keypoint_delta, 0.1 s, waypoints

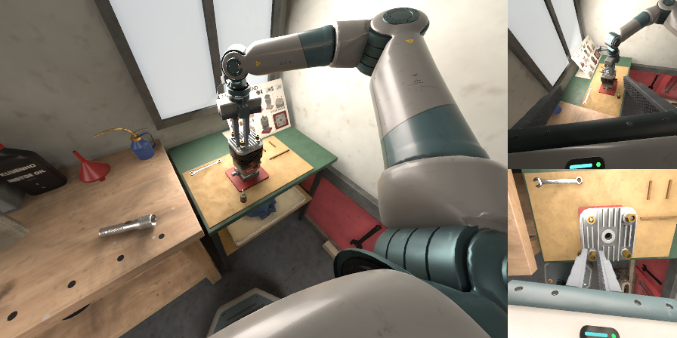R -43 391 500, 0 100 0, 92 -1 39, 21. L -363 -6 230, 45 52 72, 85 1 -53, 128. Base. Head -24 47. Camera 644, 0 73 68, 100 0 0

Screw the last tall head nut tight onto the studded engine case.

R500500500510500486491500514 L501500500499500500499500500 B500500500
